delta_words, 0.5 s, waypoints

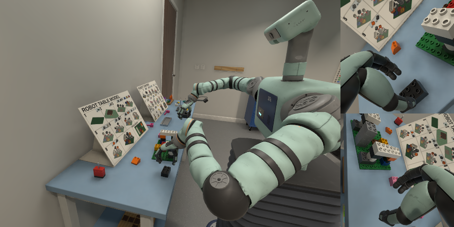R 111 355 947, -3 100 5, -86 0 -51, 45, tips 12 10 104, 18 68 105, 3 68 105. L 6 425 576, 0 100 0, 96 0 -27, 46, tips 13 -10 104, 17 -68 105, 3 -68 105. Base. Camera 483, 2 33 94, 100 -5 0

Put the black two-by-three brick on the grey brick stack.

R right 23 up 4 away 77 tipnear 2 cw 16 tipright 1t500500500i500500500m500500500 L open 1t500500500i500500500m500500500 B500500500
